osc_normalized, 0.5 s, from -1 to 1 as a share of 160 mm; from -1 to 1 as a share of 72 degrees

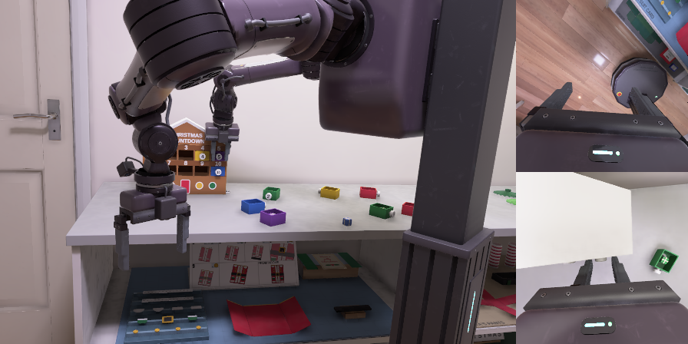R 704 -148 141, 27 -19 -94, -56 -83 0, 35. L 271 389 71, 0 0 -100, 0 -100 0, 110. Base. Camera -324 771 372, 66 -72 -20, -73 -68 6

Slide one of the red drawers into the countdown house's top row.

[-0.368, -0.260, -0.023, 0.006, 0.018, 0.097, 0.34, 0.000, 0.000, 0.000, 0.000, 0.000, 0.000, -1.00, 0.000, 0.000, 0.000]
